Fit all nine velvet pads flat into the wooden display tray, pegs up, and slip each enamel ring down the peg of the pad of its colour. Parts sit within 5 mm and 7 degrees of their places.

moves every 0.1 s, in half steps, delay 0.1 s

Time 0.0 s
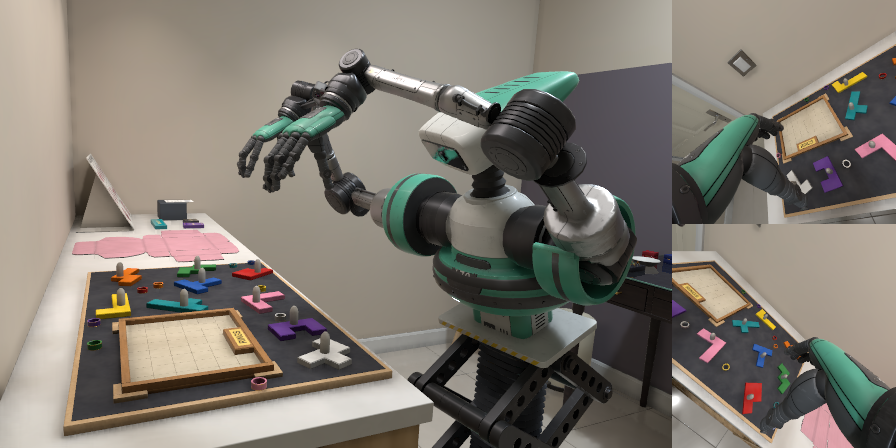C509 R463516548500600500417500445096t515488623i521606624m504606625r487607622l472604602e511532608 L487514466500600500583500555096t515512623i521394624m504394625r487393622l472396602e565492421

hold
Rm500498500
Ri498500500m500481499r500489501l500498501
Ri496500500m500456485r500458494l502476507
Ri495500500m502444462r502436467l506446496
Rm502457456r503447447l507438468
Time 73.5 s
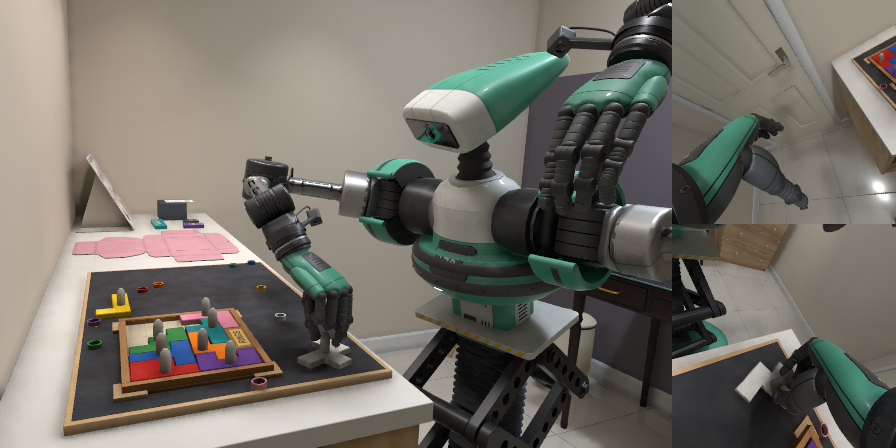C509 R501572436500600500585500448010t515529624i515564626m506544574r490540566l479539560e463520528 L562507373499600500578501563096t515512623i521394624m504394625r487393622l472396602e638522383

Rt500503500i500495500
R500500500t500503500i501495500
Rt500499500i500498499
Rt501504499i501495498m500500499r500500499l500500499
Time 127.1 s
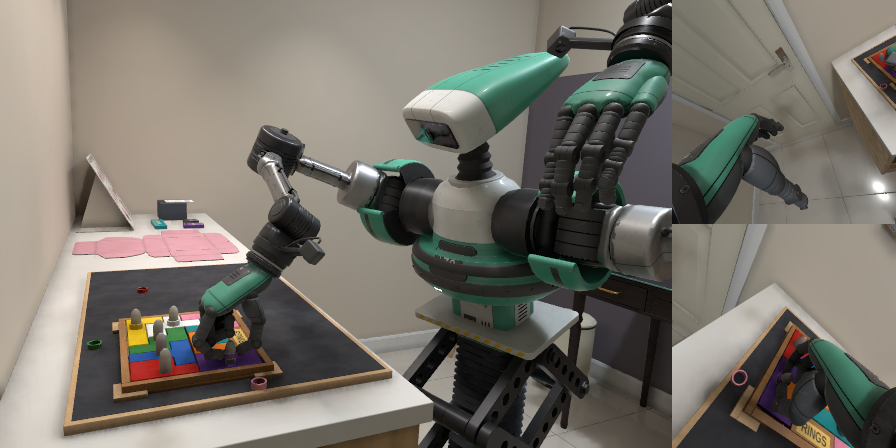C509 R466576421500600500412500452008t518530607i518562608m506544564r490541558l478541553e470504514 L562507373499600500578501563096t515512623i521394624m504394625r487393622l472396602e638522383

R500508500
R500502500
hold
hold
R500502500t500501499i501497499
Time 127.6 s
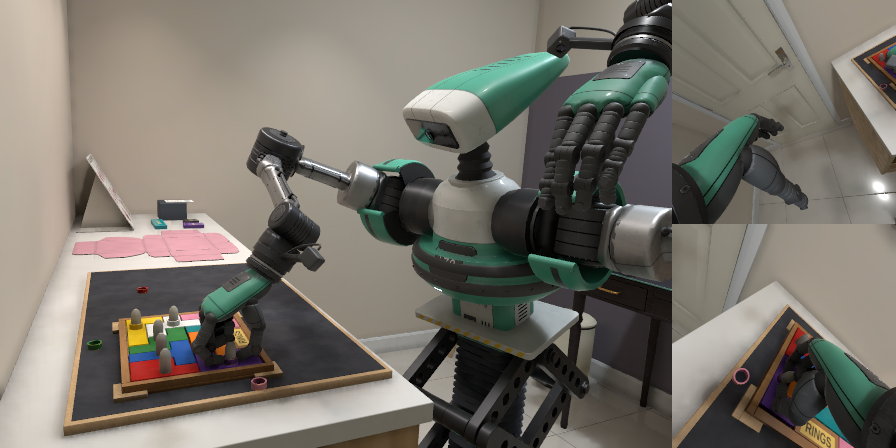C509 R466577421500600500412500452008t518530607i518562608m506545564r490541558l478541553e470505513 L562507373499600500578501563096t515512623i521394624m504394625r487393622l472396602e638522383

Rt499500500i500499500
Rt500499500i500501500
R503498499500502500500t500498500i500502500
R510486493500504500500t500497500i500503500
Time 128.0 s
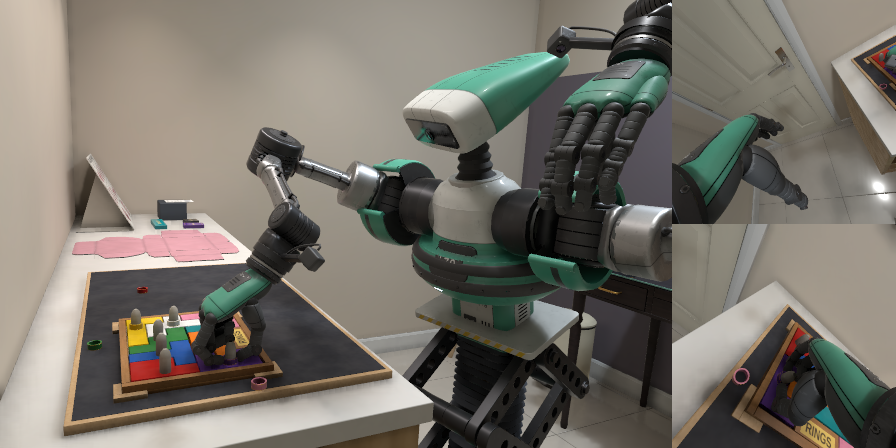C509 R466577421500600500412500452009t517530607i518562608m506545564r490541558l478541553e470505513 L562507373499600500578501563096t515512623i521394624m504394625r487393622l472396602e638522383

R521470483500508500500t500497500i500503500
R538454469500516500500t499494500i498507500m500500502r500500502l500499502e524476460
R551452459500522500500m500500506r500498503l500499504e535474441
R548484462500520500500t499497499i499504499m500499507r500499506e533488440
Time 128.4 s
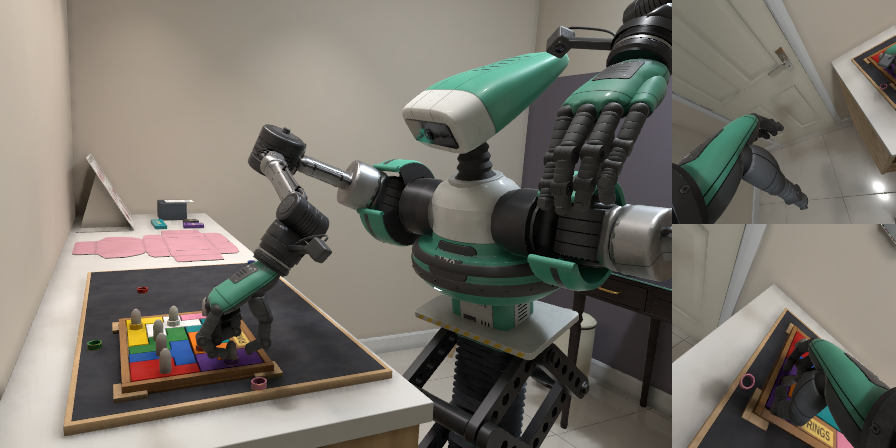C509 R470572417501600500409500458015t517526607i518567608m506545565r490541558l478541553e472503509 L562507373499600500578501563096t515512623i521394624m504394625r487393622l472396602e638522383

R535522472500514500500m500499507l500500503 Le500498500
R515538485500508500500
R505526494m500500503r500500502l500500502
R501518503r500500502
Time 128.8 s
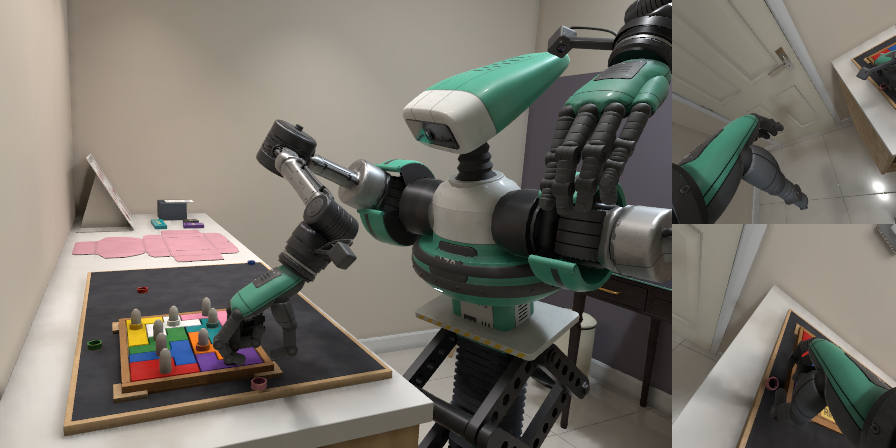C509 R477573411500600500405500468019t516523606i517570607m506543573r490540564l478540557e477502499 L562507372499600500578501563096t515512623i521394624m504394625r487393622l472396602e638521383

hold
R500500500l501499501
hold
hold
